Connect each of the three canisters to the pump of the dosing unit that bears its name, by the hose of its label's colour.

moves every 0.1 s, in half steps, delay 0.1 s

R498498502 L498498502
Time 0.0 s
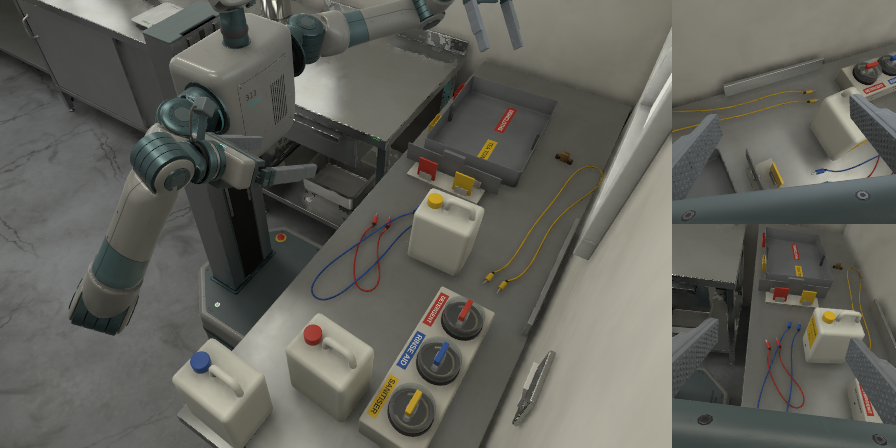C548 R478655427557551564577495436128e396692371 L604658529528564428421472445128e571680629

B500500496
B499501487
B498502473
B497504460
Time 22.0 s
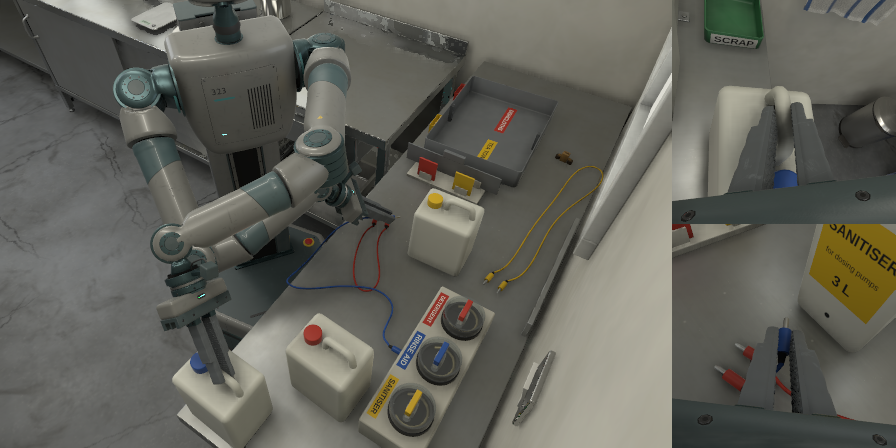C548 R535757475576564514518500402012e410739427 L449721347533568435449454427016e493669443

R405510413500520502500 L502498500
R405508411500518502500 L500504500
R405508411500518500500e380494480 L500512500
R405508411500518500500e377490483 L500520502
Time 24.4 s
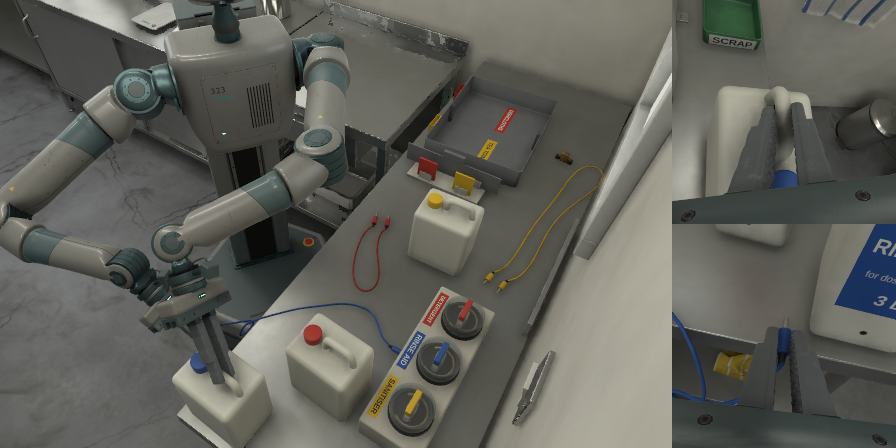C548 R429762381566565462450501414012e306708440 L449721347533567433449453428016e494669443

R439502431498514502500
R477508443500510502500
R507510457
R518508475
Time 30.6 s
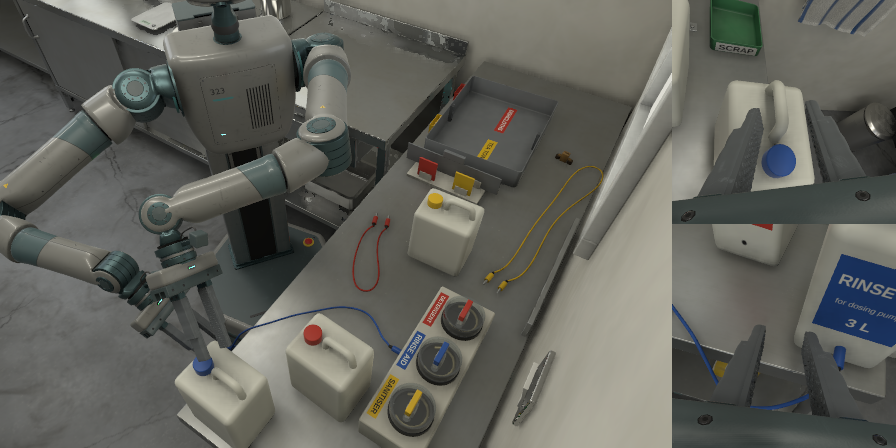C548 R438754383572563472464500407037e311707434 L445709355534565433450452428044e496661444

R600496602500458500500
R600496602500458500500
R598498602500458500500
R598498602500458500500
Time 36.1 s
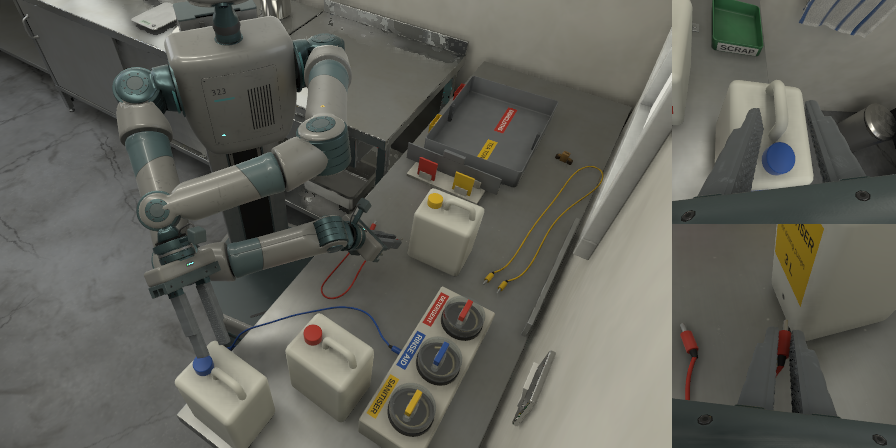C548 R541756454567564538550500413012e412719415 L445708355535565433450452428044e495661444

R505500436500544500500
R506502440500546500500
R505504444498546500500
R505506448498546500500
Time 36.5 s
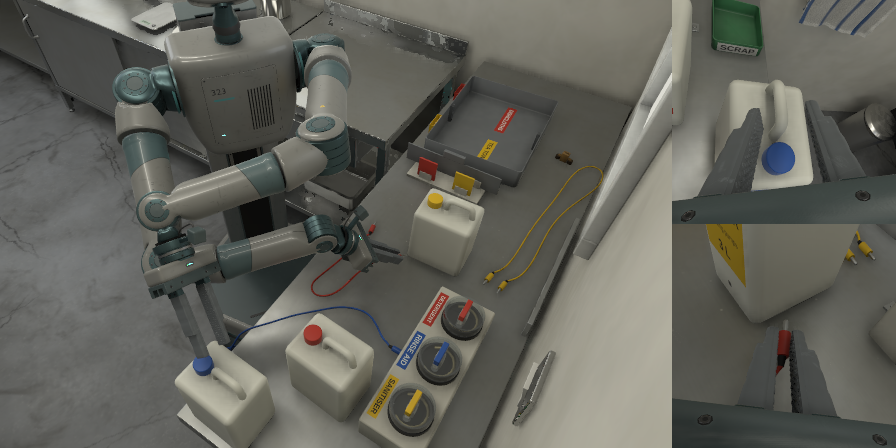C548 R542757442574564519524500403012e408722415 L445708355535565433450452428044e495661444

R504504450498546498500
R504506452500546498500
R504506452500546500500
R504506452500546500500e518532525
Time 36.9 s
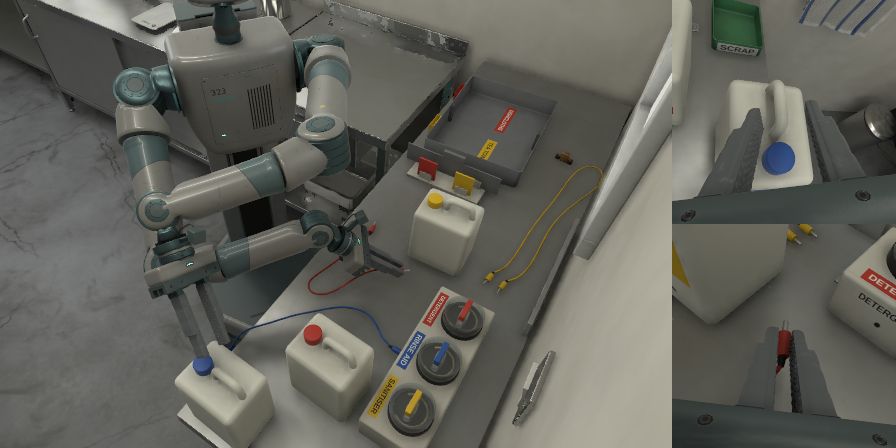C548 R542758432577563497496500400012e408729419 L445708355535565433450452428044e495661444

R506506452500546500500
R506506452498546500500
R504508452498546500500
R506506452498544500500
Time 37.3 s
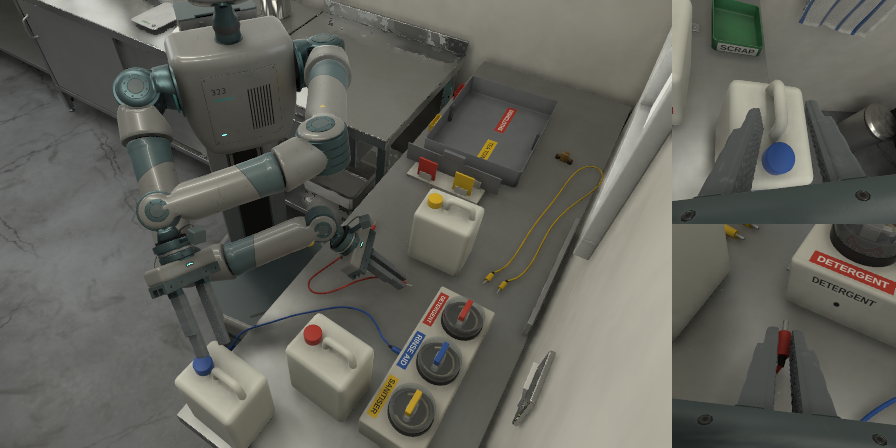C548 R543759423573564476469500405012e413734424 L445708355535565433450452428044e495661444

R514508452500540500500
R524510453500534500500
R532512457500524500500
R534512465
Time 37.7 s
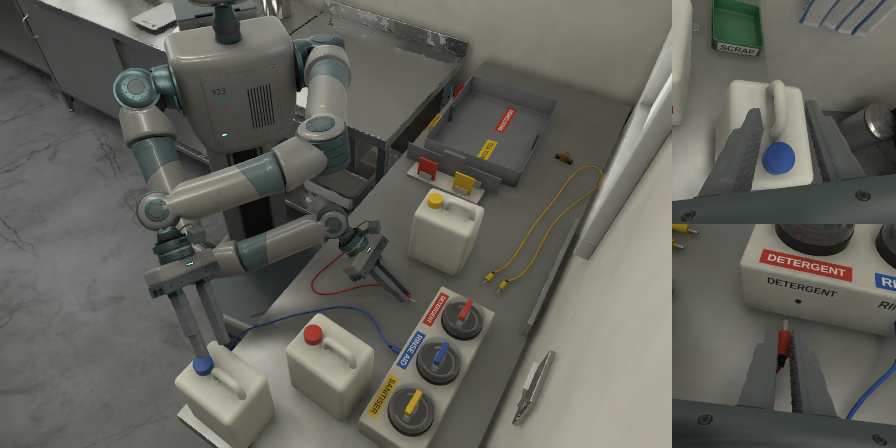C548 R546761414566564460447500415012e421736429 L445708355535565433450452428044e495661444

R526506480498504500500
hold
hold
hold
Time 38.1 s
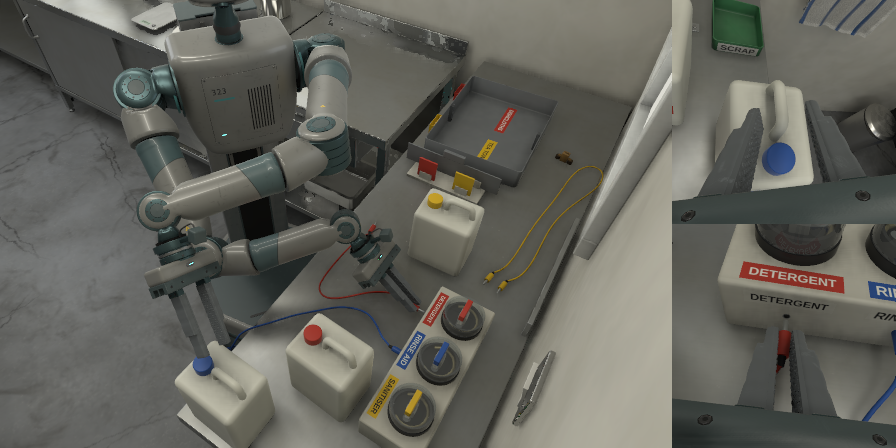C548 R550763410564563457445500417012e424736430 L445708355535565433450452428044e495661444

hold
hold
hold
R499498504
R499496504
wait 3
R502500500500502502500
R504500499502502502500
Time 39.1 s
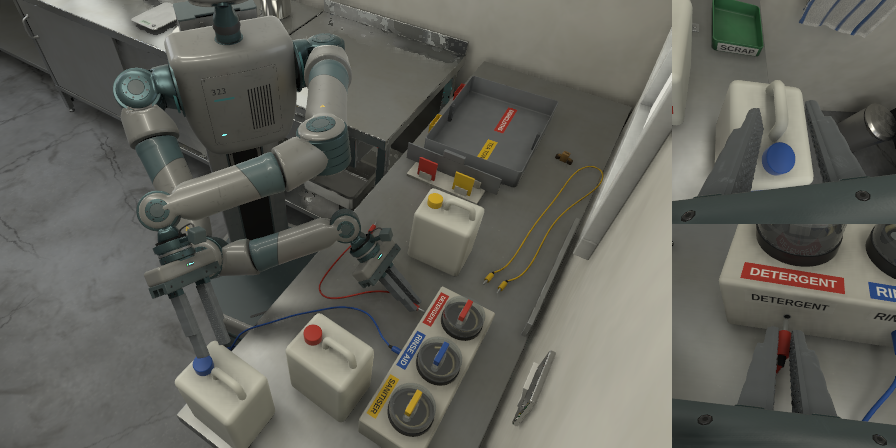C548 R550763411564563457445500417012e424736430 L445708355535565433450452428044e495661444

R507500495
R509498493
R511498494
R513498494
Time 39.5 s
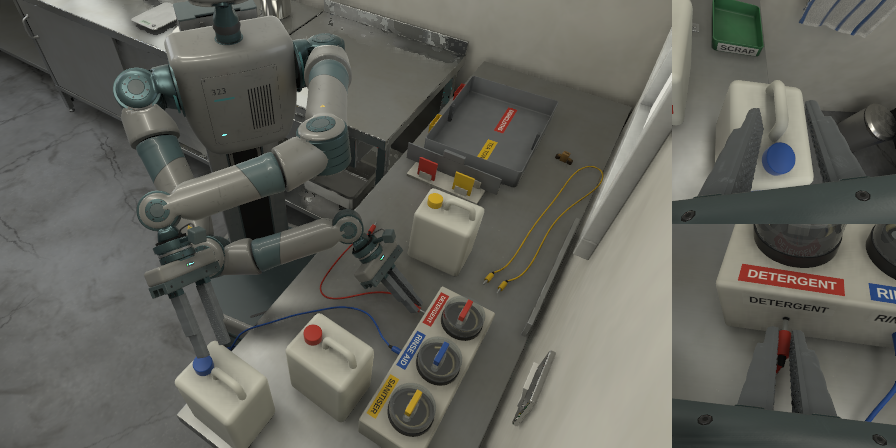C548 R551763410563564457444500417012e426735430 L445708355535565433450452428044e495661444

hold
hold
hold
hold
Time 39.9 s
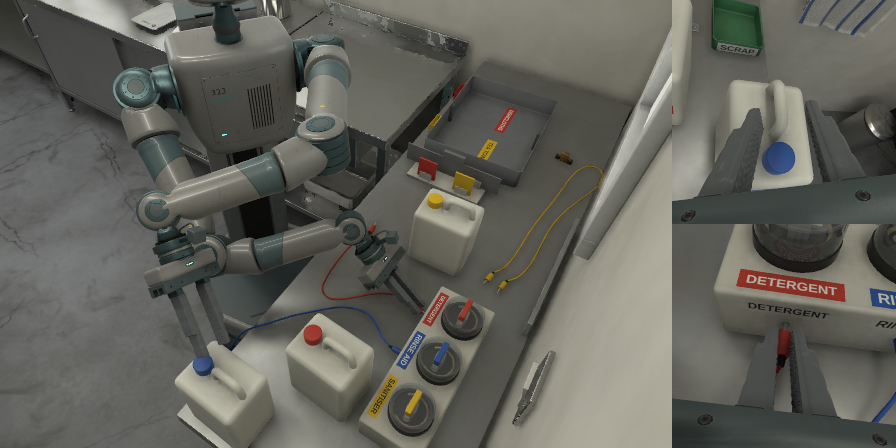C548 R552763409563565457444500417012e427734430 L445708355535565433450452428044e495661444

R511496494498500498500
R518496489
R522494488497500495500
R523494486495500495500
R523492486495500493500
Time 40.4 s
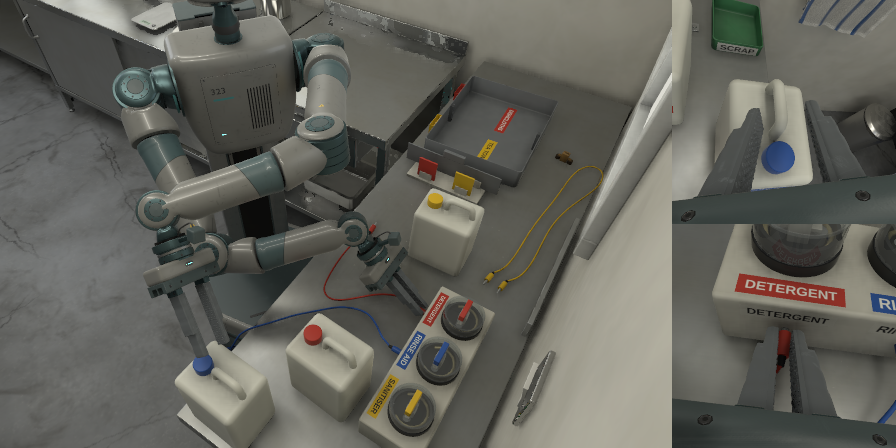C548 R553763408563565457444500417012e428734431 L445708355535565433450452428044e495661444

R527492482493500493500
R530490481493500491500
R532490481e510492500
R530490481
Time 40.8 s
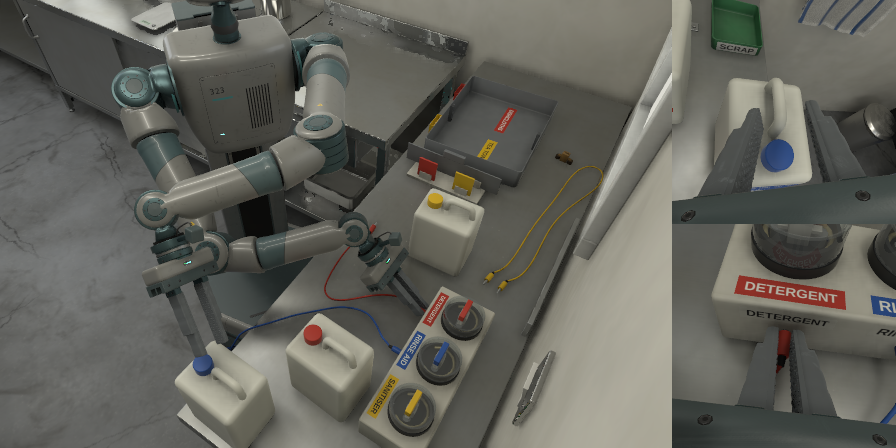C548 R555763407563564457444500417012e429733431 L444708355535565433450452428044e495661444

hold
hold
R520492489495500493500
R513494492497500495500
R507496497498500498500
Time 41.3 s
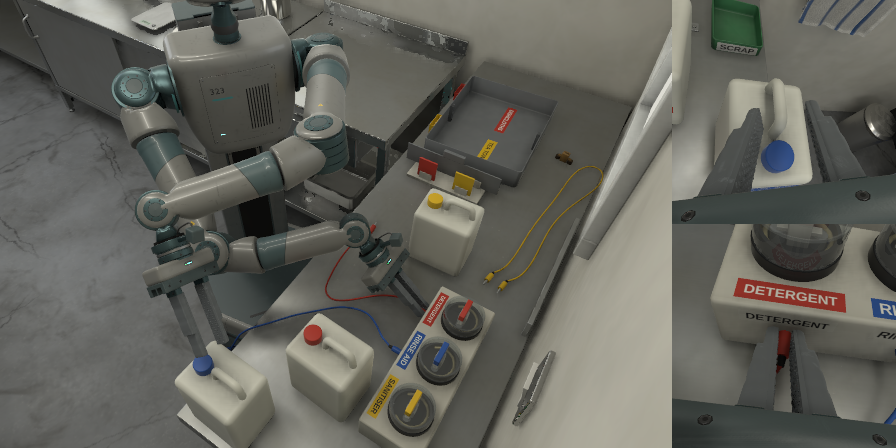C548 R555763407563564457444500417012e429732430 L445708355535565433450452428044e495661444

R500496502500500500500
R497498504
R495498507
hold
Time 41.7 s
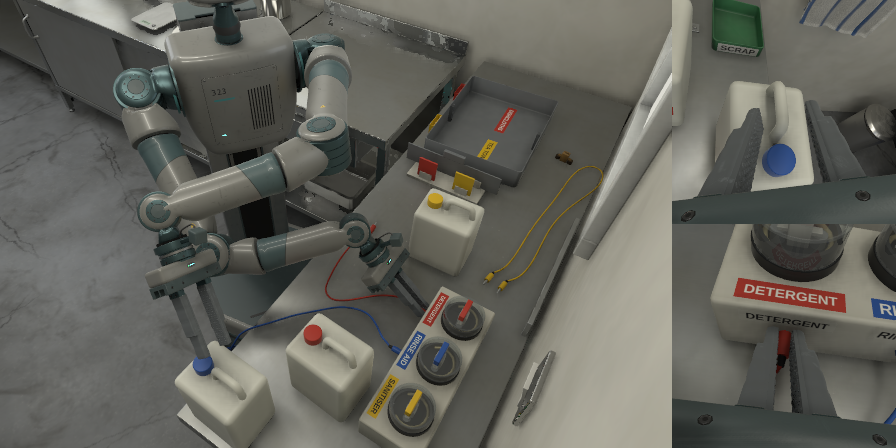C548 R555763407563564457444500417012e428733430 L446709355535565433450452428044e495661444

hold
hold
R495498507502500502500
hold
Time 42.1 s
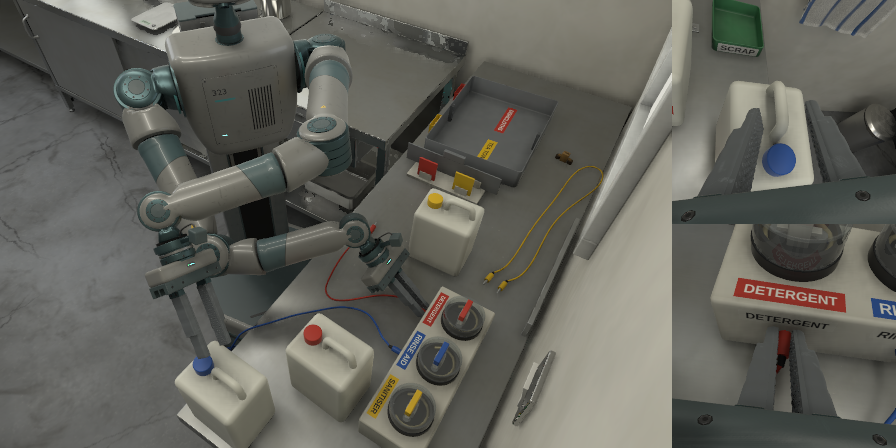C548 R555763407564564457444500417012e428733430 L445709355535565433450452428044e495661444

hold
R497498506500500500516 L523494510504502501504
R497494504 L548492516510504500500
R486476510 L581488524516506501500
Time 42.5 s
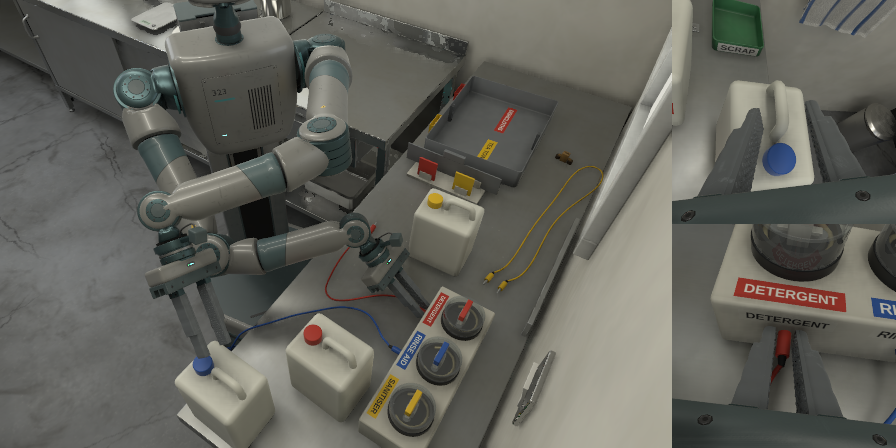C548 R554763408563564457444500417028e428733430 L447708356534566433450453427048e499660444

R474460524500498500500 L599488527520508501500e599480515
R458452544500486500500 L612486531522508502500
R453456561500472500500 L614486533524508502500
R458470566500462500500 L614484535524508502500
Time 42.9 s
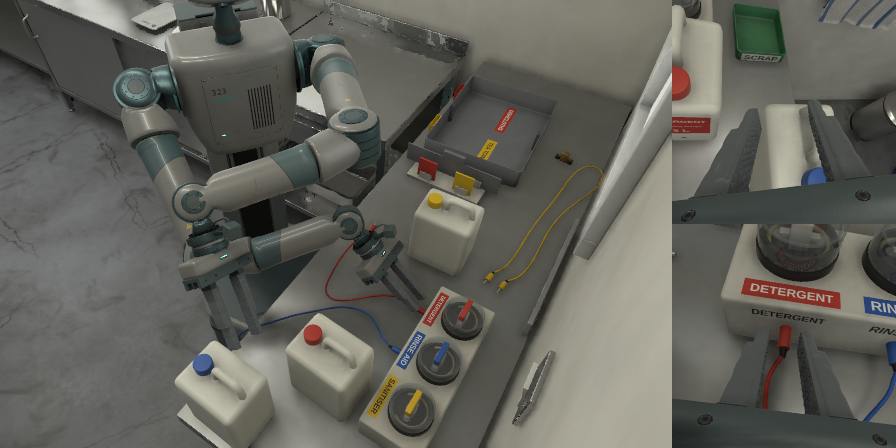C548 R549757413565564460448500415028e422732426 L465706360531574440446462425048e518656447

R469484566500456500500 L614486533524508500500
R475494563500454500500 L614486533524508500500
R477496563500452500500 L612490531524506500500
R475498563500452500500 L598506521520504501500
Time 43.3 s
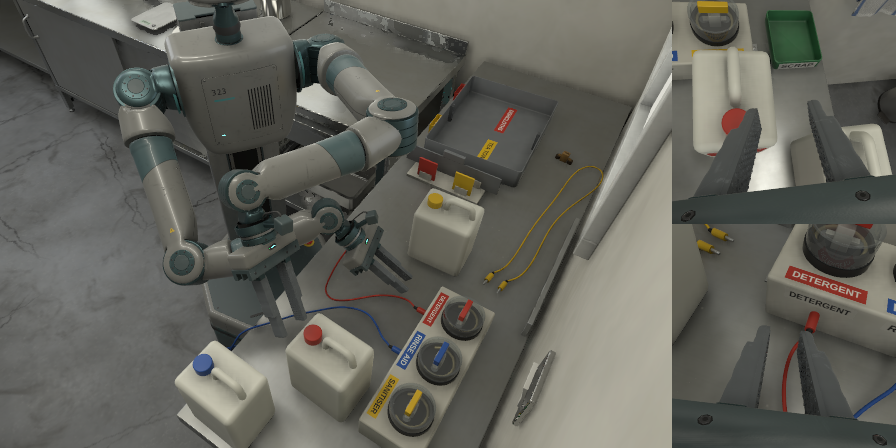C548 R544754424574564478472499404028e412730421 L485704366528582450442473423048e535655453

R475496563502452500500 L578526509514502500500
R476496561502454500500 L551542496508502499500
R475496563502454500500 L528544489
R473498562500454500500e478462474 L514530490502500500500
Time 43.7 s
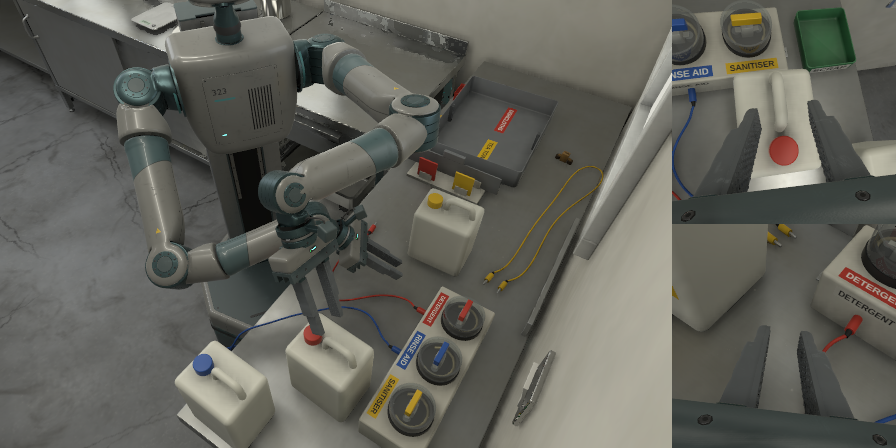C548 R540754435577564500500500400028e406726416 L499709367526586457441479422048e541658455

R475496563500452500500e484460477
R476496561500452500500
R475496563500454500500
R475496563500454500500
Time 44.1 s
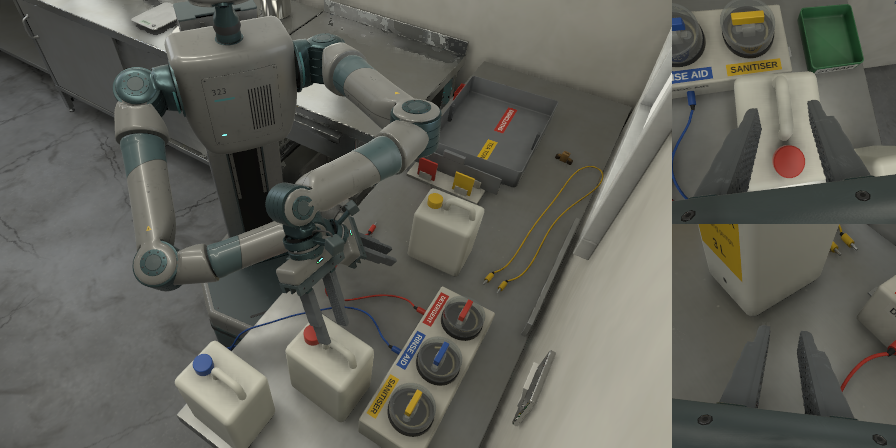C548 R535753445574564522529499404028e403720413 L500712365526587457441479422048e541659455

R475496563502454500500
R478496561502452502500
R477498563500452502500
R477496563500452500500
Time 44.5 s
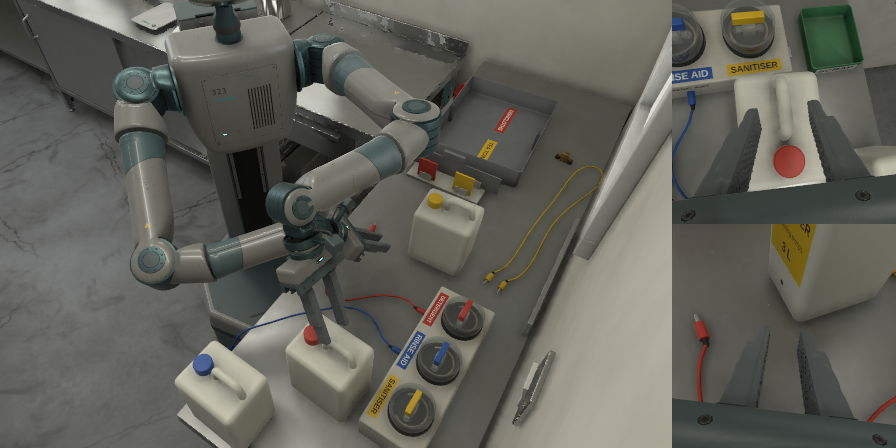C548 R531753456564564542554500416028e406717412 L500712365526587457441479422048e541659455

R475498565500454500500
R475498563500454500500
R475500563500454500500
R480512559500458500500
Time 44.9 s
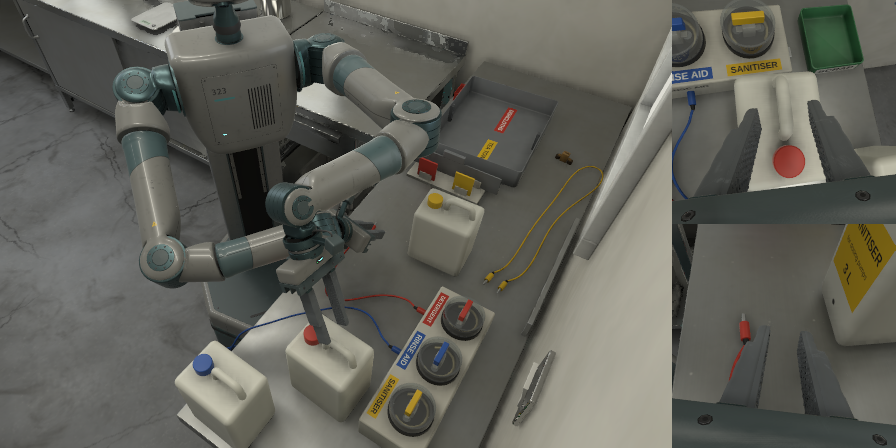C548 R527753467550564558576500435028e411718414 L500712365526587457441479422048e541659455

R484526556500464500500
R493542543500476500500
R499546532
R499536516
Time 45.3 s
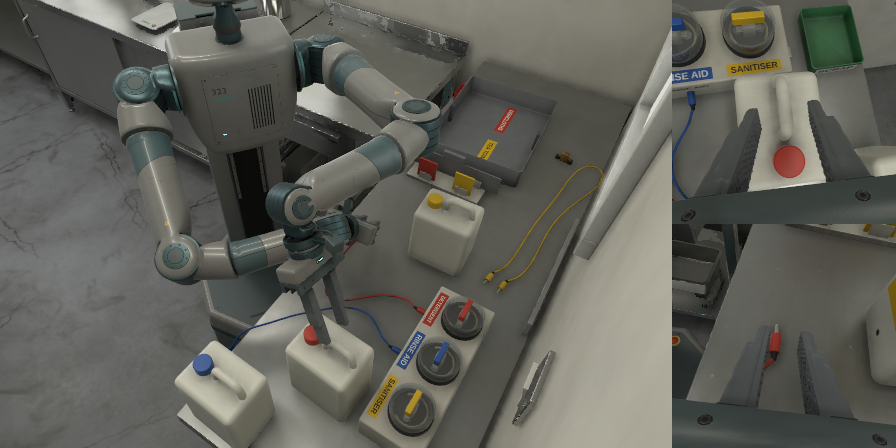C548 R525758476537564567587500452028e417722418 L500712365526587457441479422048e541659455

R499516508500498500500
hold
hold
hold
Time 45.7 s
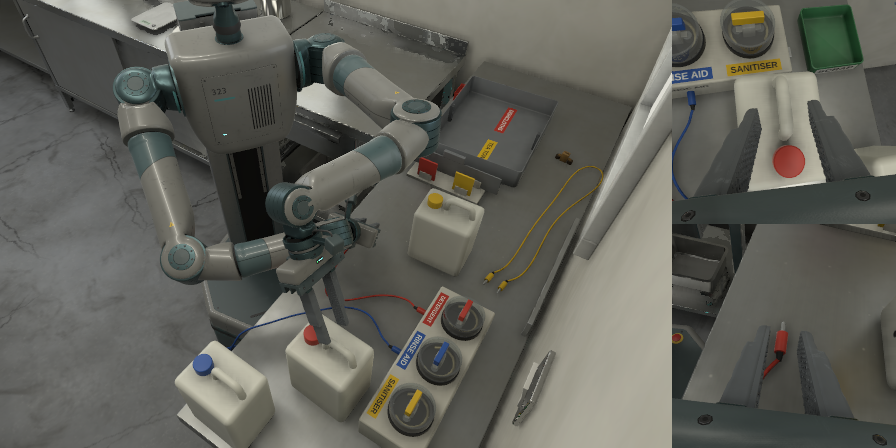C548 R525762477536564568588500453028e417723419 L500712365526587457441479422048e541659455

R504520511498502500492
R509538520498504500500
R510548526
R509540522500504500500
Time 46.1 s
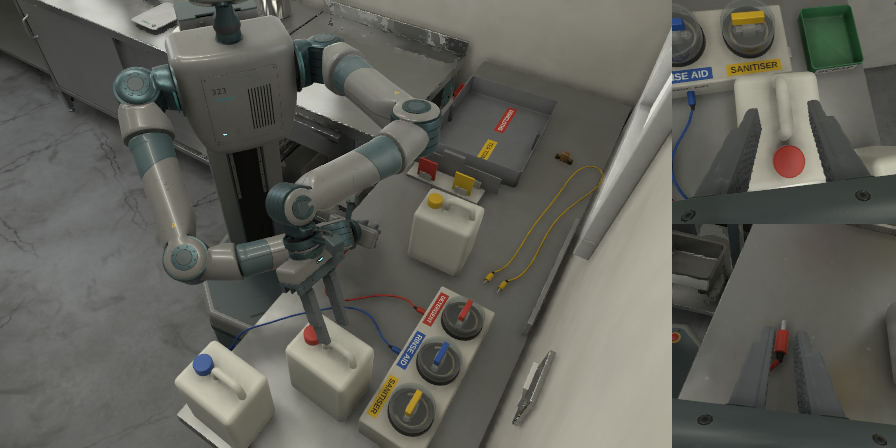C548 R527767480537564567587500451020e418726421 L500712365526587457441479422048e541659455

R506526513
hold
R500500502
R500500502500500500480
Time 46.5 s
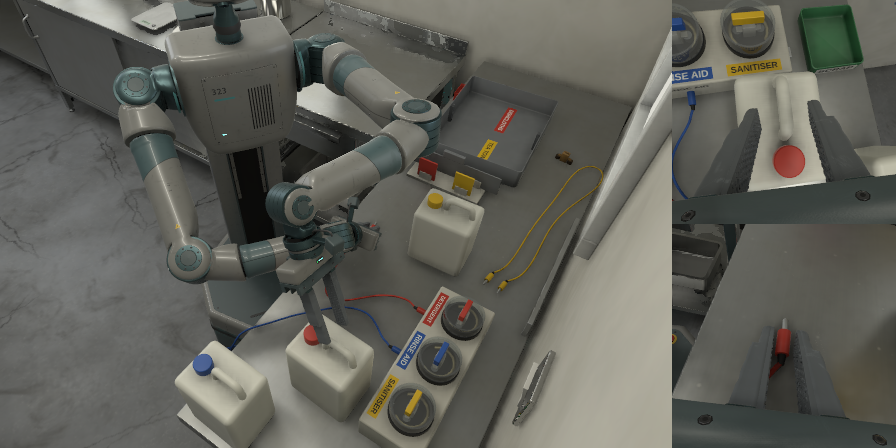C548 R527770481538564567587500451020e418728422 L500712365526587457441479422048e541659455

hold
hold
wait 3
R493474493498506500500 L504518490
R487452482498512500500 L509540481
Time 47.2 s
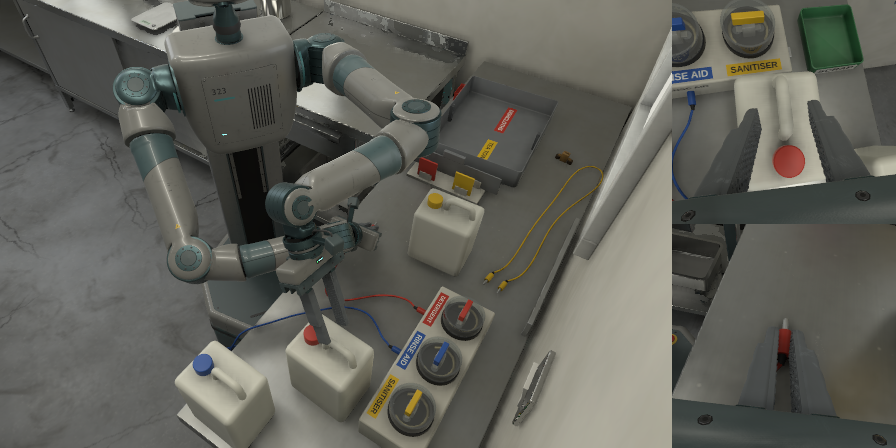C548 R527770481538564567587500451012e418727422 L500712365526587457441479422048e541660455

R473448457500524500500 L514550476
R458464434500532500500 L512544480498502498460
R447482418500540500500 L506526487498502498460
R444490413500544498500 L501510496498500500461
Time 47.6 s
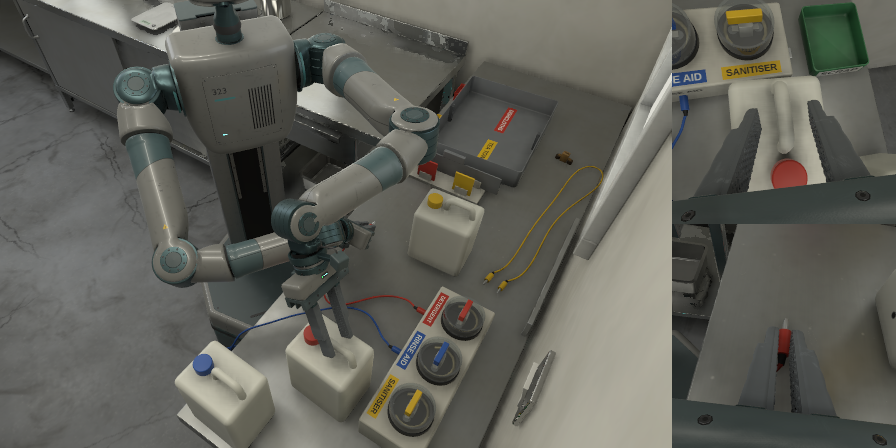C548 R522763473547565559578500438012e405723415 L502720361526586457441479422024e541664454

R443494415500546498500 L498502500500500500500
R444496413500546500500
R446496412500546500500
R446498412500544500500
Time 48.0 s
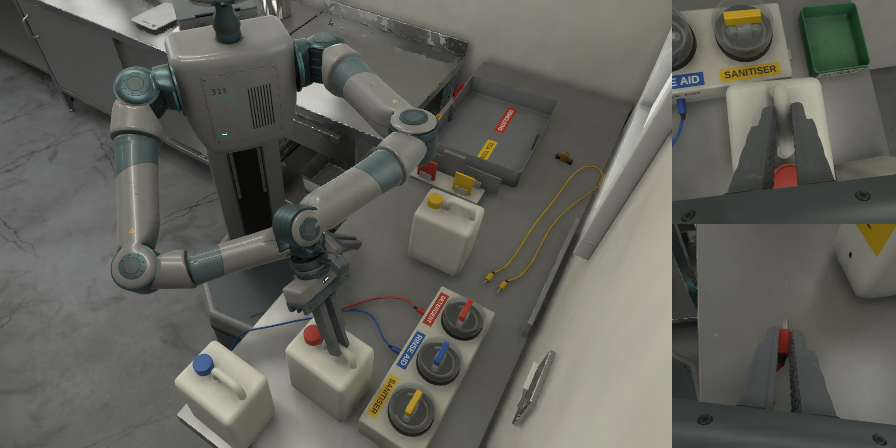C548 R512762457563565544557499418011e385723412 L502721361527586457441479422016e541665454

R446498412500546500500 L498508502
R446498414500546500500 L498516502
R446496412500546500500 L498524502
R448496412500546498500e423506513 L496532501
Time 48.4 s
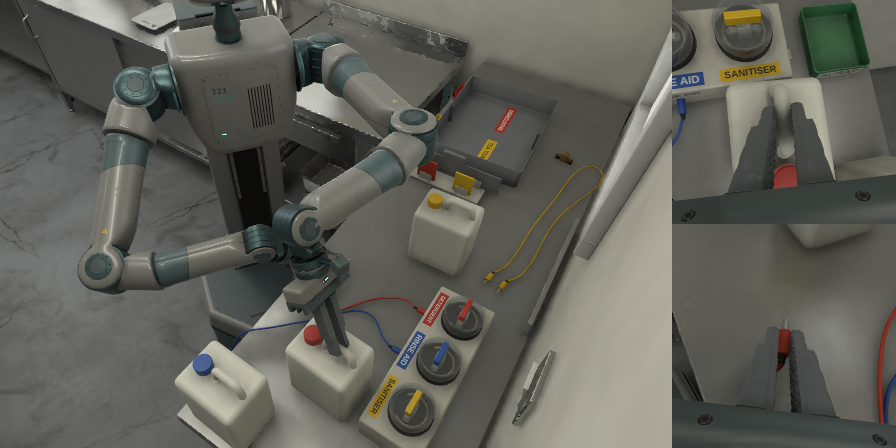C548 R503762441572565524532500405011e368724414 L502721361527586457441479422016e541665454

R448498412500546500500e428508516
R448498412500546500500
R446498410500546500500
R446496410500546500500
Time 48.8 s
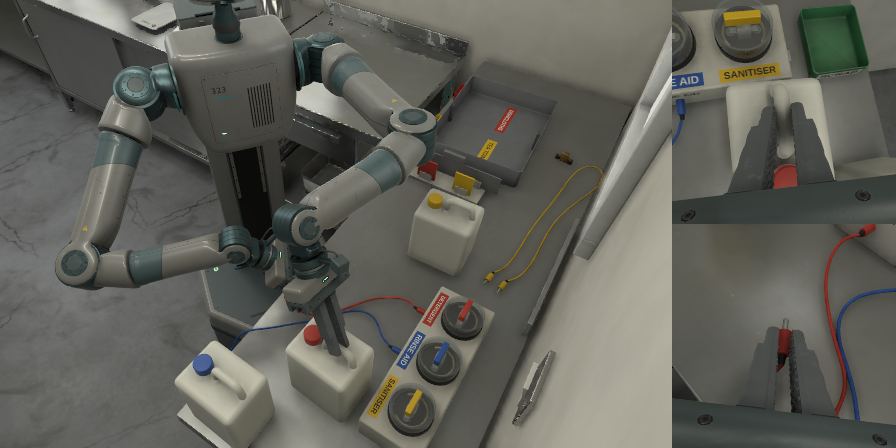C548 R493761426576564503504500400012e356726417 L502721361527586456441479422016e541665454

R446496410500546500500
R448498410498546500500
R446498410498546500500
R446498410498546500500e473512518
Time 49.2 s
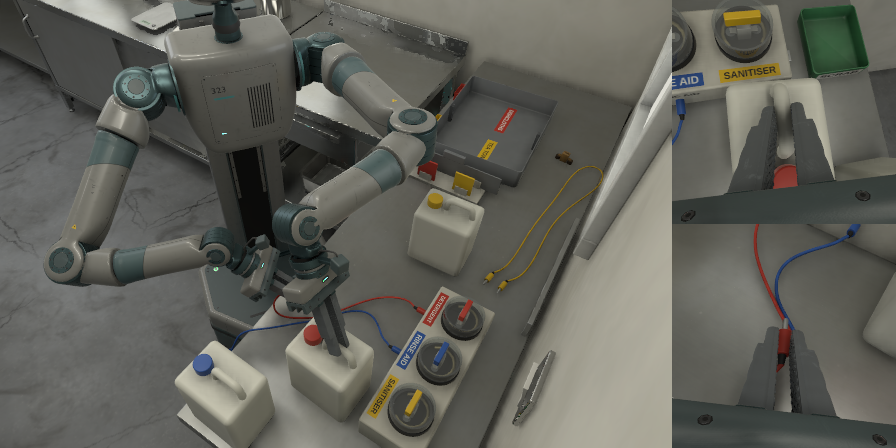C548 R483761410574564482476500403012e349730422 L502721361527586456441479422016e541665454

R446498410500546500500e480510513
R452498413500544500500e488510510
R464500415500540500500e503514507
R481504420498534500500e518514503
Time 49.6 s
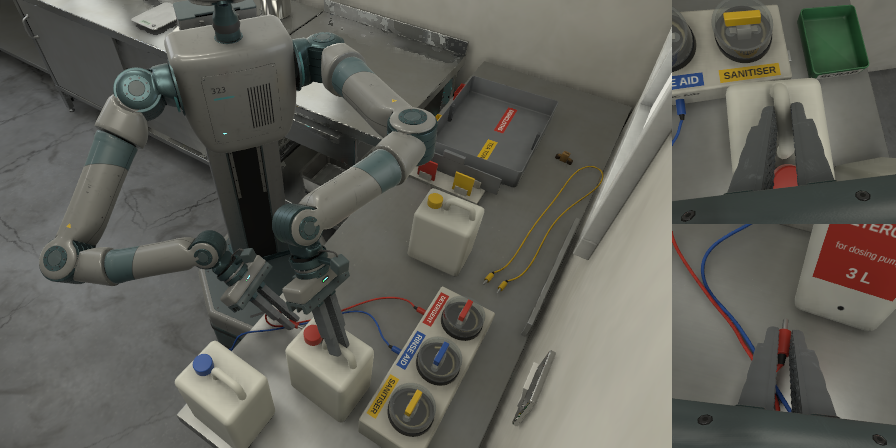C548 R474761394567564462451500413012e346731424 L502721361527586456441479422016e541665454

R503508434498524500500
R520510451
R519508471500506500500
hold
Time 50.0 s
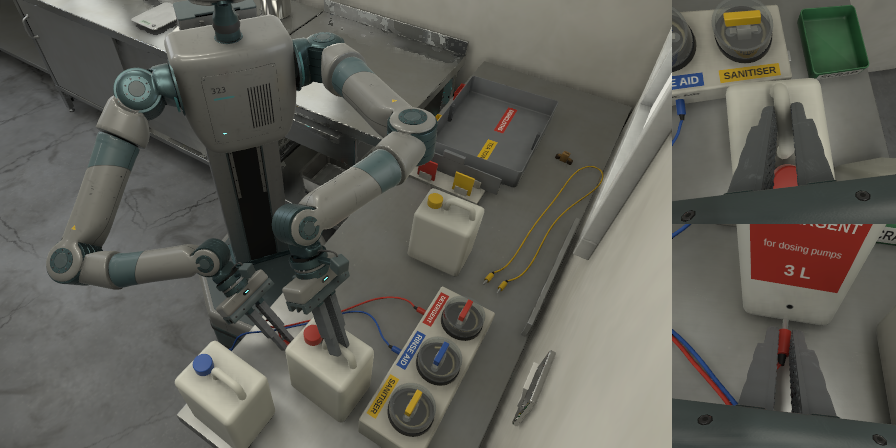C548 R474762383561564453440499420012e351733423 L502721361527586456441479422016e540665454

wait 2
L496534501
hold
R500500498
R501502496
hold
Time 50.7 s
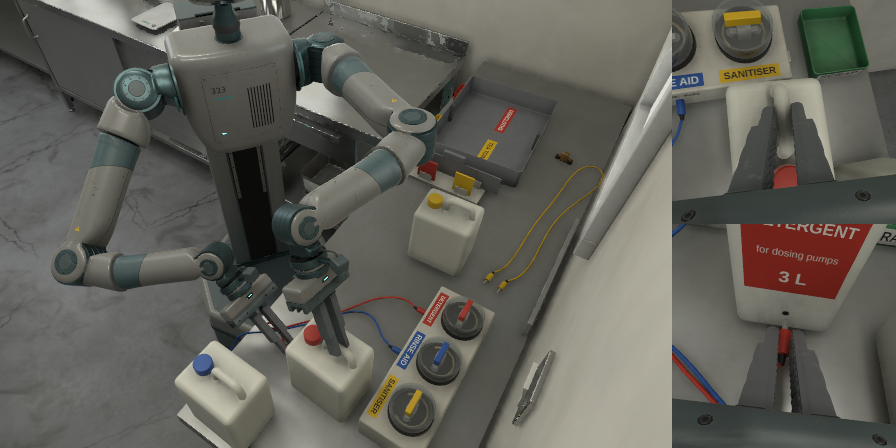C548 R475762382561564453439500421012e351734423 L502721361527586456441479422016e540665454

hold
R500500500
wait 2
R502502500
R504504503
R506504499
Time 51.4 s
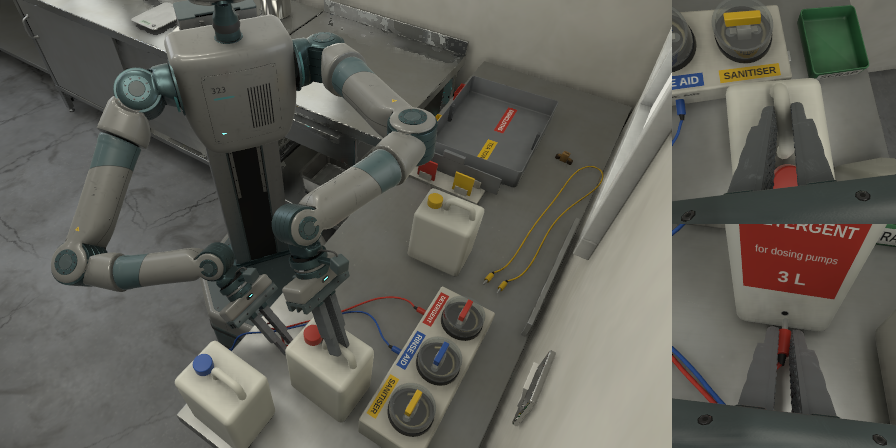C548 R475763382561564453439500421012e351734423 L502721361527586456441479422016e540665454

R509502495
R512502492
R514500490
R514500490
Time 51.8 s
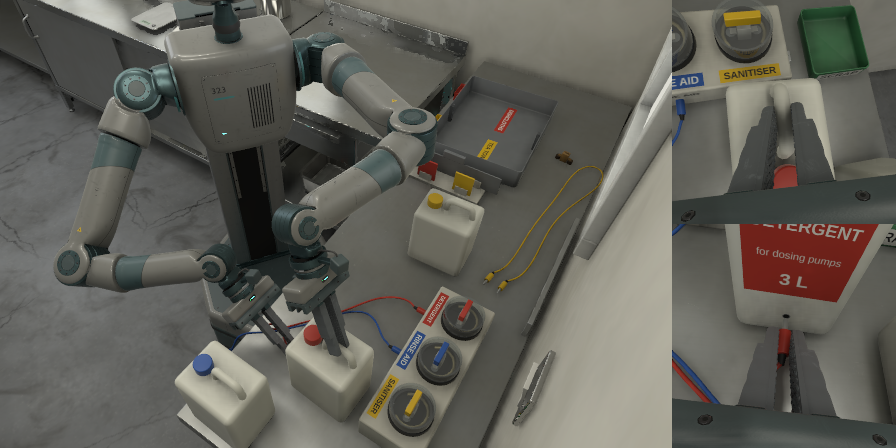C548 R477763381561564453439500421012e353734423 L502721361527585456441479422016e540665454

R512500490
hold
R505498497
R502498498500500500500
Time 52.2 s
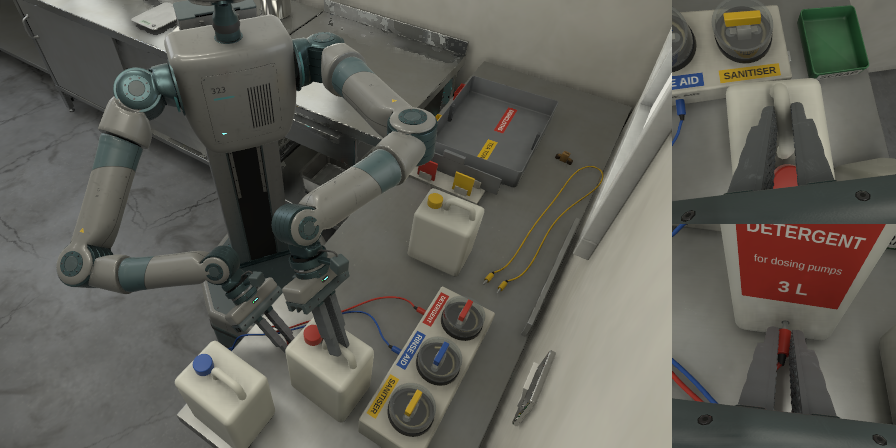C548 R478763380561564453439500421012e355734422 L502721361527585456441479422016e540665454

hold
hold
R512498492
R518496487498500498500
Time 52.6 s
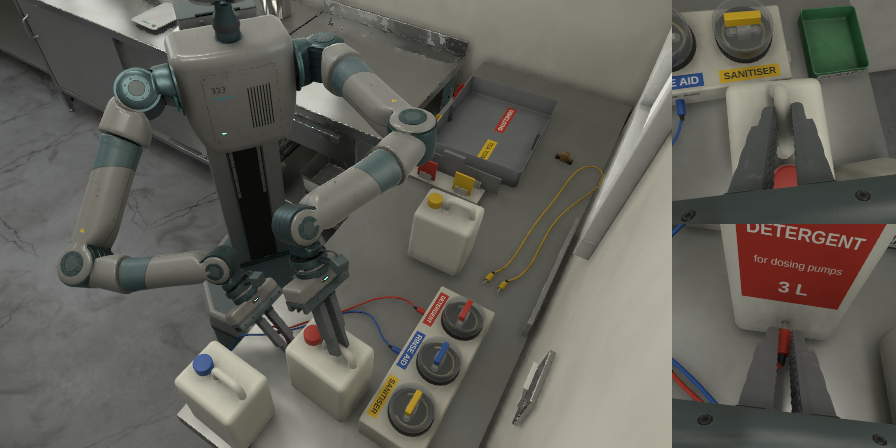C548 R478763380560565453439500421012e355734422 L502721361527585456441479422016e541665454

R523496484497500495500
R525496482
R525494482495500493500
R528492476
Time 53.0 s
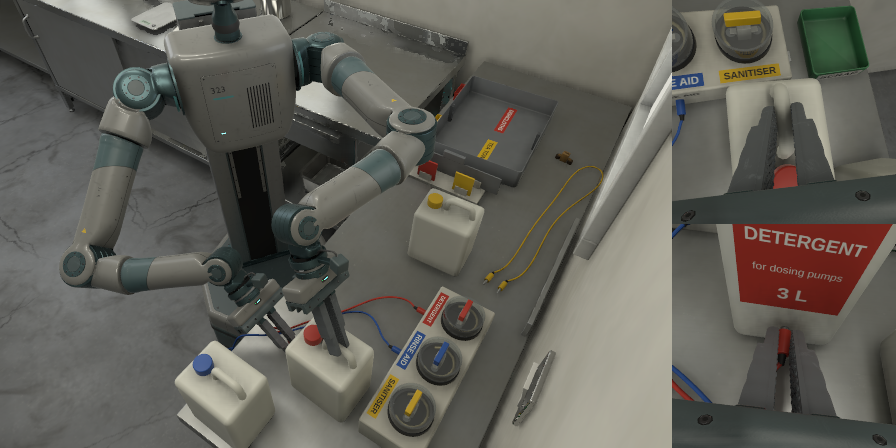C548 R480763379560565453439500421012e357734422 L502721361527585456441478422016e541666454

R531492475493500491500
R530492477
R526492480
hold
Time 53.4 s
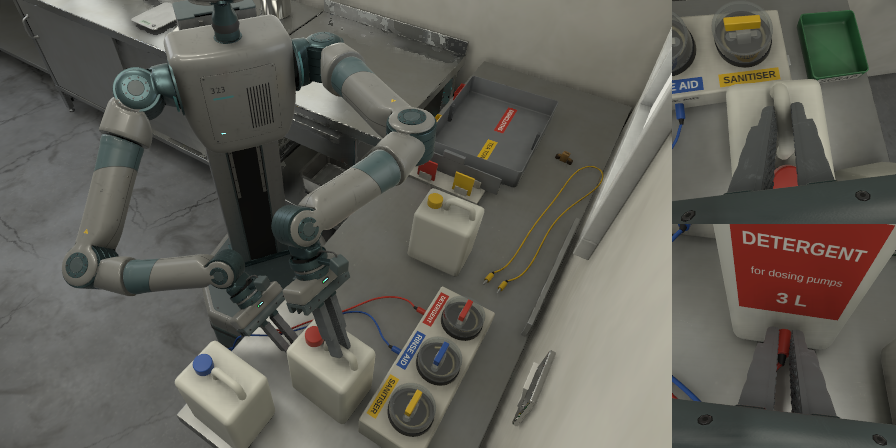C548 R481763377561564453439500421012e358734422 L503721360528584455441478422016e541666454

hold
R516494489495498495500 L493532507504500503500
R512496492496498497500 L495532505502500500500
R507498497498500500500 L497528504
R500498500500500502500 L498522502500500500500
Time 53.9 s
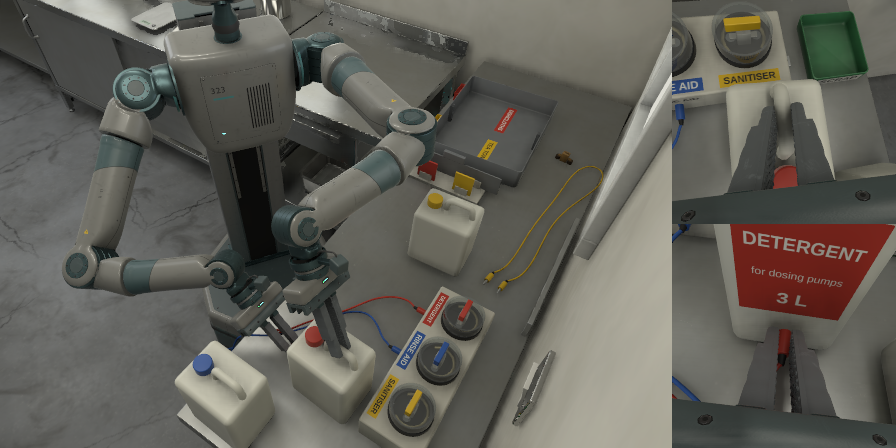C548 R481763377561564453439500421012e358734421 L503721360529584454441478423016e541665454

R497500504 L500514502
R493500507502498502500e493490495 L500506502
L500504502
hold
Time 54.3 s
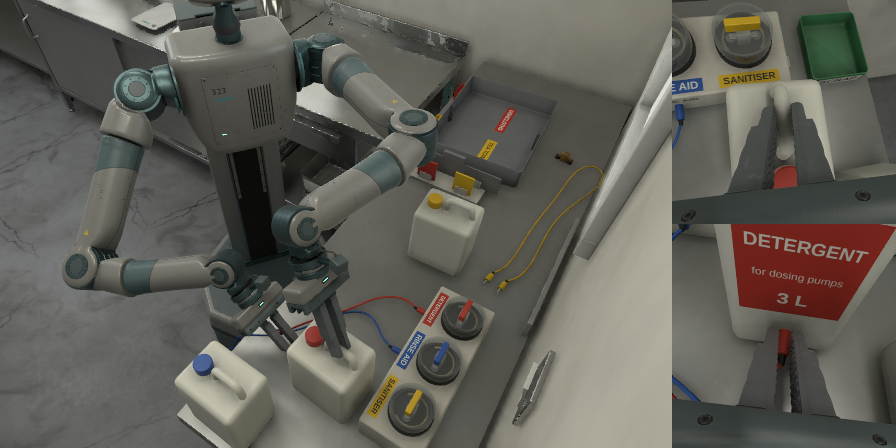C548 R481763377561564453439500420011e358734421 L503721360529584454441478423016e541665454

hold
R497500504500500502516
R500498502
R491488507
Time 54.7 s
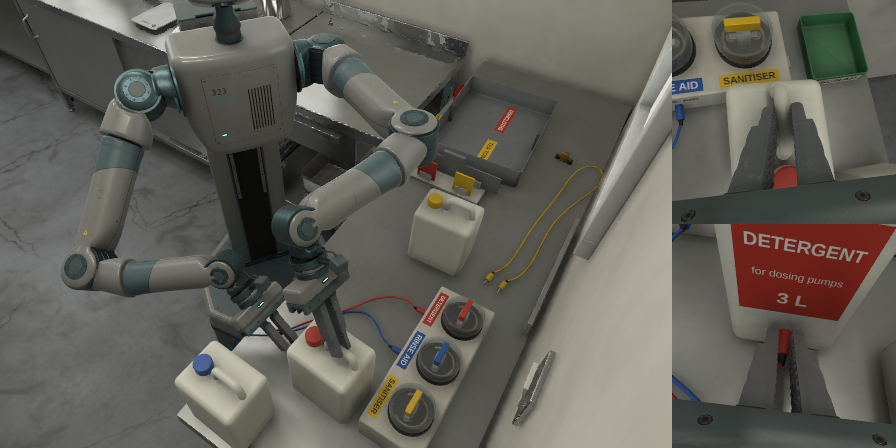C548 R481763377560565453439499421028e357733421 L503721360529584454441478423016e541665454

R484474513 L498502502
R472464522500500500500 L498490502
R465464527 L498476502500502500500
R463476528 L494474499500506500500
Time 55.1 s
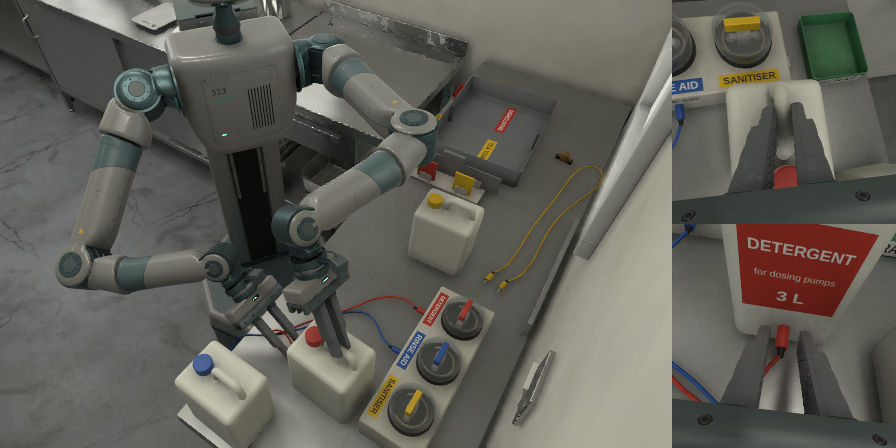C548 R477758380560565453439499421028e354731421 L503721360529584454441478423016e541665454

R465490529 L488474498500510500500
R478496523 L483474495498516500500
R489498514 L476474496498520500500
L472474495498522500500
